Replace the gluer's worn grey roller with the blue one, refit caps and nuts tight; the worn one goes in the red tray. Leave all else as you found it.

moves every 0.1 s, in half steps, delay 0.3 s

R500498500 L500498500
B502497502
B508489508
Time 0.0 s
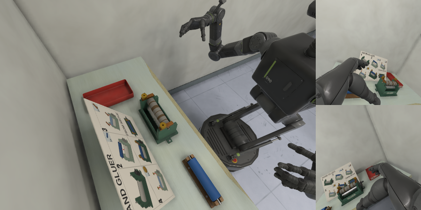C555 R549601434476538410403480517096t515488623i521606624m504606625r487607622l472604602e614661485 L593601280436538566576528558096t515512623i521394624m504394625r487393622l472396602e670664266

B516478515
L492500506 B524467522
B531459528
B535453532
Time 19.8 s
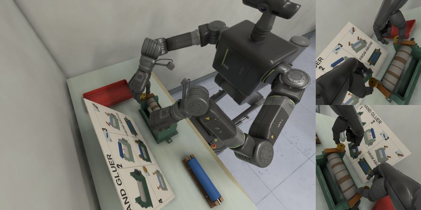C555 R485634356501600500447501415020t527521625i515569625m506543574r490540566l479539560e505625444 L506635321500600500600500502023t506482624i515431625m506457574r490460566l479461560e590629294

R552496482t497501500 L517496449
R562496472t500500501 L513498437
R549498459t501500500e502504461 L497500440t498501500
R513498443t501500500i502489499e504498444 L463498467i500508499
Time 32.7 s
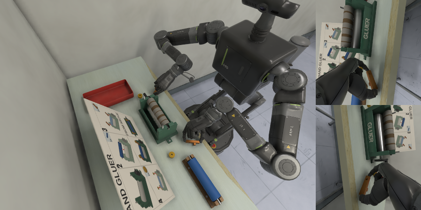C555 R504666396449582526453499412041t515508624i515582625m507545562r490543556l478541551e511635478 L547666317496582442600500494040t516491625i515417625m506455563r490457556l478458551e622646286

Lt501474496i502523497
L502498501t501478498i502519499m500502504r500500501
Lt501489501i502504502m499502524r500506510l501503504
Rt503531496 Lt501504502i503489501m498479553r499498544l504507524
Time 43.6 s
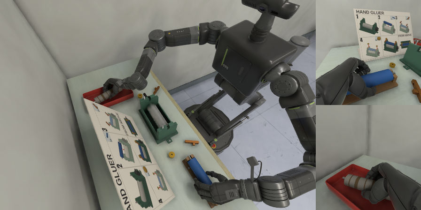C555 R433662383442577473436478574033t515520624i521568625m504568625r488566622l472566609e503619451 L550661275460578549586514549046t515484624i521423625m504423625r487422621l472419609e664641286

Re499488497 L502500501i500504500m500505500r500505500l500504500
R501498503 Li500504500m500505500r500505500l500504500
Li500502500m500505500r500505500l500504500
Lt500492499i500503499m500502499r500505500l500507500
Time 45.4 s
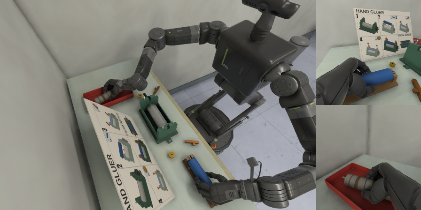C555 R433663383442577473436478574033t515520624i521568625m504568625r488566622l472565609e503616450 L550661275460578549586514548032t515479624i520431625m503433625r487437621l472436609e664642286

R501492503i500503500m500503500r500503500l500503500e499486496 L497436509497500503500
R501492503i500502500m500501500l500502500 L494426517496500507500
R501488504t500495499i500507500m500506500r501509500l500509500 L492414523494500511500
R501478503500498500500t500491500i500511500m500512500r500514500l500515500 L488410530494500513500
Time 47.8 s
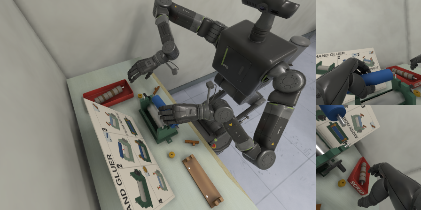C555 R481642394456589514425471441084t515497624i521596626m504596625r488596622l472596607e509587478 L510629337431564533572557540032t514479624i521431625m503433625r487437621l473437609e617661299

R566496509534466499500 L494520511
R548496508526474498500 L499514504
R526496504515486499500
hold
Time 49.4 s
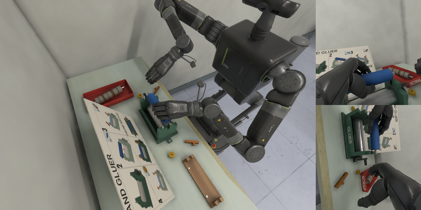C555 R501640398449582527453500412084t515497624i521596626m504596625r488596622l472596607e512577478 L505636344430563533571558539032t514479624i521431625m504433625r487437621l472438609e613667307

L497498497509510505500
hold
hold
hold
hold
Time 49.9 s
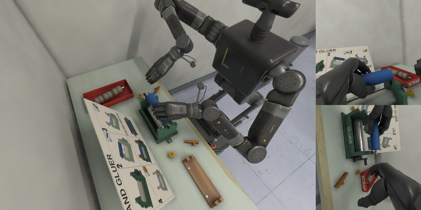C555 R501640398449582527453500412084t515497624i521596626m504596625r488596622l472596607e512577478 L504636344430561538572558538032t514479624i521431625m504433625r487437621l471438609e614666306

L504500501
L504504501500502500500
L504506501
L503506499
L502506501
L502508501
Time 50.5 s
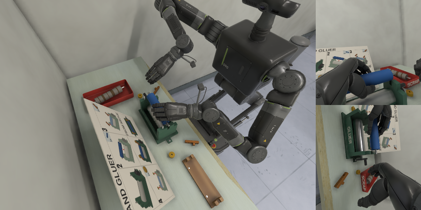C555 R501640398449582527453500412084t515497624i521596626m504596625r488596622l472596607e512577478 L504637344431561539572558538032t514479624i521431625m504433625r487437621l471438609e615667306

L502508501
L502508501
L502506501
L504506501
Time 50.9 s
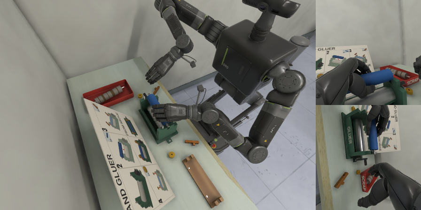C555 R501640398449582527453500412084t515497624i521596626m504596625r488596622l472596607e512577478 L504639344431561539572558538032t514479624i521431625m504433625r487437621l471438609e616667306

L504506499
L503508499
L503508499
L502510501
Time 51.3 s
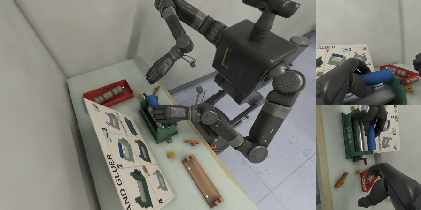C555 R501640398449582527453500412084t515497624i521596626m504596625r488596622l472596607e512577478 L504641344431561539572558538032t514479624i521431625m504433625r487437621l471438609e617668307

L502508501
L502508501
L502506501
L502506501
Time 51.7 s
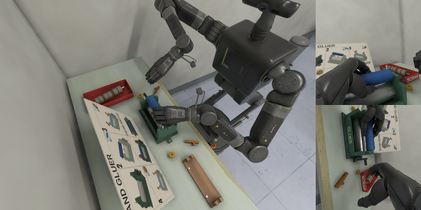C555 R501640398449582527453500412084t515497624i521596626m504596625r488596622l472596607e512577478 L504644344431561539572558538032t515479624i521431625m504433625r487438621l472438609e618669308

L503504499
Lt504464487m501511497l501500500
hold
hold
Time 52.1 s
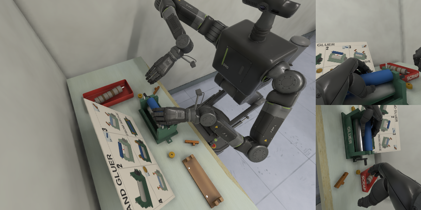C555 R501640398449582527453500412084t515497624i521596626m504596625r488596622l472596607e512577478 L504646344431561539572558538032t515479624i521431625m504433625r487438621l472438609e619670308

L502496501t502472492i500517495m501508497r500501500
Lt500490498i500506499m500503499
L502494501t500501500i500499500m500499500r500499500
L502492501t500501500r500498500l500498500
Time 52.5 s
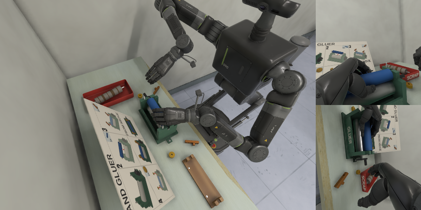C555 R501640398449582527453500412084t515497624i521596626m504596625r488596622l472596607e512577478 L504646344431561539572558538032t515479624i521431625m504433626r487438621l472438609e619670308

Lt500501500i500498500m500498500r500497500l500497500
L504492501t500501500i500497500m500497500r500497500l499497500
L509488503t500503500i500494500m500493500r500493500l499493500
L515478507t500506500i500490500m500489500r500487500l499484501e499496491
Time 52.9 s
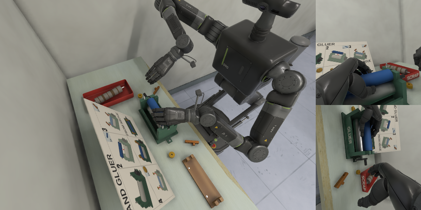C555 R501640398449582527453500412084t515497624i521596626m504596625r488596622l472596607e512577478 L504646344431561539572558538037t515483625i521430626m504432626r487437621l473437609e619670308

L527464509t500510500i500486500m500485500r500482500l498479501e498492487
L542448508r500484500l500484500e502488482
L557434487t500504500l502492499e516476465
L566430467i500499500l502497499e530464447
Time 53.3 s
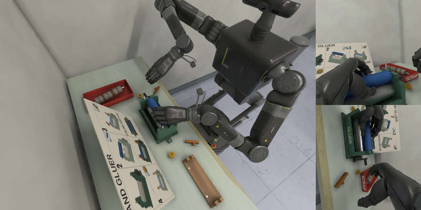C555 R501640398449582527453500412084t515497624i521596626m504596625r488596622l472596607e512577478 L505644344431561539572558538047t515486625i521424626m504425626r487429621l471428609e619670308

L562438459e535460446
L549452466e531466458
L527474482e518480477
L511488493e508492490
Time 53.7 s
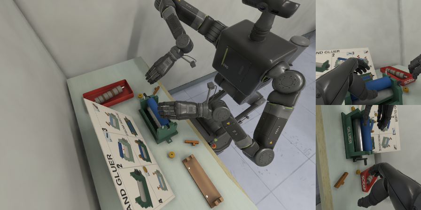C555 R501640398449582527453500412084t515497624i521596626m504596625r488596622l472596607e512577478 L515632342431561539572558538065t515494625i521413626m504414626r487413621l472412609e621665301

Le501498498
R502498501
hold
hold
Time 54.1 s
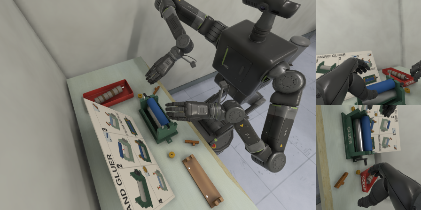C555 R501640398449582527453500412084t515497624i521596626m504596625r488596622l472596607e512577478 L521626338431561539572558538065t515493625i521414626m504414626r487413621l472411609e626661296

Lm500500499
Lt500502500i499497500m500505498r500501500
Lt500507500i497491500m500519490r500516496l501508502
Lt500514499i495485499m501538470r501536481l504530498
Lt500516498i495485498m502535456r503543458l507549476
Li497490498m502520462r503529455l505539456
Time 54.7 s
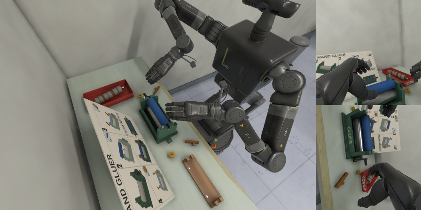C555 R501640398449582527453500412084t515497624i521596626m504596625r488596622l472596607e512577478 L521626338431561539572558538065t515494625i521412626m504417624r487414621l472411609e626661296

Lt500506499m501505480r502510470l502518458
Lm501501493l500500477
Lm500500498r500500497l500499493
Lr500500495l500499496
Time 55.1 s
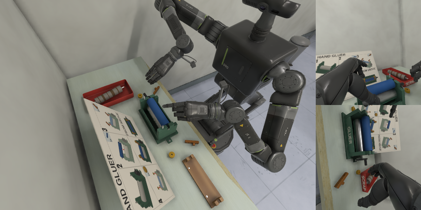C555 R501640398449582527453500412084t515497624i521596626m504596625r488596622l472596607e512577478 L521626338431561539572558538070t515511623i515394624m506456578r490460576l479463576e626661296

Rt500499500i499502500m500494499r500499500
Rt500496500i498505500m500473492r500481497l501493502 Lr500500498
Rt500493499i496507499m501453470r501456482l504466501 Lr500500499
Rt501492498i496507498m502458455r502449458l507446480
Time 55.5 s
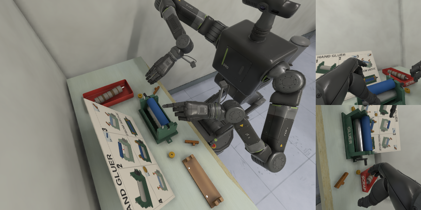C555 R501640398449582527453500412084t515497624i521596626m504596625r488596622l472596607e512577478 L521626338431561539572558538072t515512623i515394624m506456575r490460568l478461561e626661296

Rr502467452l505454454
Rt500497499r502488468l503480456
Rt500499500m501498493r501498488l500498476
Rm500499495r500500498l500502493
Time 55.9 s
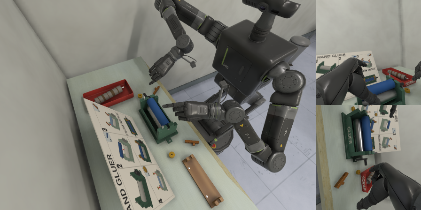C555 R501640398449582527453500412071t515490623i516604624m505546588r489545591l478547598e512577478 L521626338431561539572558538072t515512623i515394624m506456574r490460566l478461560e626661296

Rm500500496r500500498l500501497
Rr500500498l500501497
R502500501t500510502i499489502r500500496 L505500497496500499500t500491501i500504501
R502504501 L513504487490500492500t500490502i499510502
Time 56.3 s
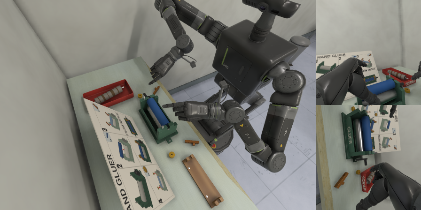C555 R501640398449582527453500412072t515488623i516606624m506543575r490540570l479538562e512577478 L521626338431561539572558538072t515512623i515394624m506456574r490460566l478461560e626661296

R504508499t500509501i500491501 L524510478478500484500t500492501i500508501
R506514500t500505500i500496500 L537514466463502477500t500495500i500507500
R506518500t499500500i500499500 L545520458455502470500t500498500i500502500
R506522500t500512501i500487501m500500499r500500499l500500499 L549522455454502468500t500486501i500514502m500500498r500499499l501500498
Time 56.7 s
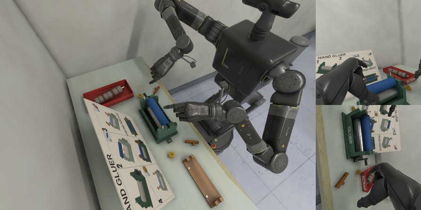C555 R501641398449582527453500412059t515496625i515596625m506544574r490540566l479539560e512577478 L523627336433565536574557535060t515504624i515401625m506456574r490460566l478461560e626659294

R505522497t500501500i500499500m501500500r499500500l500500499 L548524457452502467500t500499500i500501500m500500499r500499500l501500500
R504520499i500502500l501500500 L548524457452502467500m500500501
R506520500i500507499m500500501l500500501 L548524457452502467500m500500501r500500501
R506520500 L548524457452502467500
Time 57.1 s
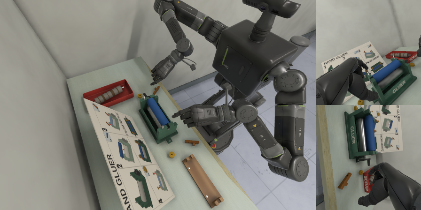C555 R502645397449582527453500412047t515504625i515587626m506544574r490540566l479539559e511579476 L532632327448584515585550518046t515495625i515412627m506456573r490460565l479461559e631647285

R506522500r501500500 L544530462452502467500
R504522499 L533540477452502467500
R504520499 L521554494452502467500
R504520499 L509568511452502467500
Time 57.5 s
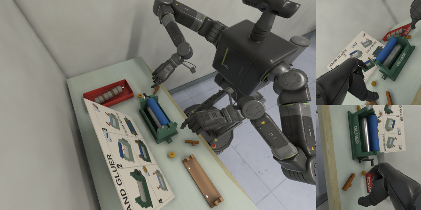C555 R503650397449582527453500412053t515500625i515593625m506544574r489540566l478539560e509581474 L542638317468594486594533503053t515499624i515407625m506456574r490460566l479461560e635637280

R504518499 L503568518455502470500
R506516502 L500556519464502475500
R504510501 L502536513474500483500
L502518507
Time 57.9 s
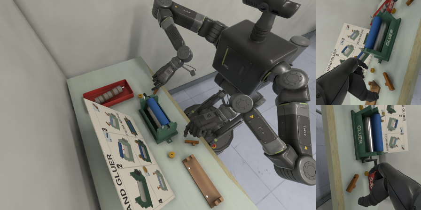C555 R503654396449582527453500412053t515500625i515593625m506544574r490540566l478539560e508584472 L546650315488589456599511495053t515500624i515407625m506456574r490460566l479461560e628636280

hold
hold
hold
R502498501
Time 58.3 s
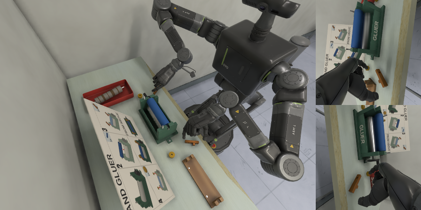C555 R504656397449582527453500412053t515500625i515593625m506544574r490540566l478539560e507585471 L546656316496582443600500494053t515500624i515407625m506456574r490460566l479461560e619639284

L499498502
L499500502
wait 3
R500510500 L499510502
R499524502498498499500e497510495 L497522501
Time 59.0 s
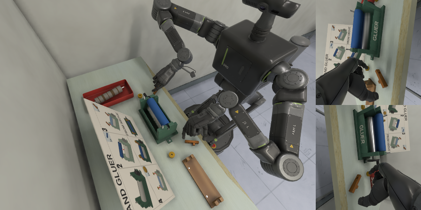C555 R504656396449582527453500412053t515500625i515593625m506544574r490540566l478539560e507585471 L546657316496582443600500494053t515500624i515407625m506456574r490460566l479461560e618639284

R499538502 L498534499e510510501
R499538502 L501538498e516508503
R500530500 L502530501498500499500e514502503
R501524503t500502500i500496500 L504526501t500497500i500504500
R500512500t500504500i500494500 L500510500t500495500i500506500
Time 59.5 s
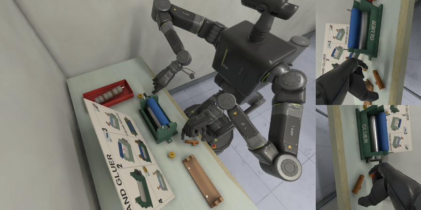C555 R503661397449582526454500411053t515500625i515593625m506544574r490540566l478539560e506587470 L546661317497582443600500494053t515500624i515407625m506456574r490460566l479461560e619642284

Rt500504500i500494500 L500504500t500495500i500506500
R502502501t500504500i500494500 L502500501t500495500i500506500
Rt500504500i500494500 L502500501t500501500i500506500
Rt500504500i500494500 L502500501t500501500i500506500
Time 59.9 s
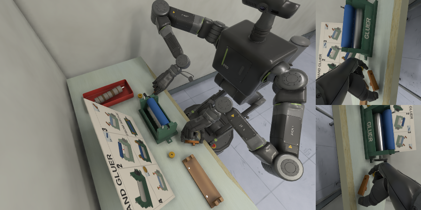C555 R503666397449582526454500411050t515502625i515590625m506544574r490540566l478539560e506590468 L545666316497582443600499494049t515497624i515410625m506456574r490460566l479461560e621642284

R501500503t499500500i500499500 L502502501t500495500i500505500l500500499
R501502503t500510500i501490500m500500499r500500499l500500499 L502502501t501482499i501515499m500500497r500500498l500500498
Rt501521499i502479498m500500497r500500497l501500497 Lt502471497i502525496r500500497l500500497
R502500501t503530496i503470495 Lt502469496i503528495m500500497
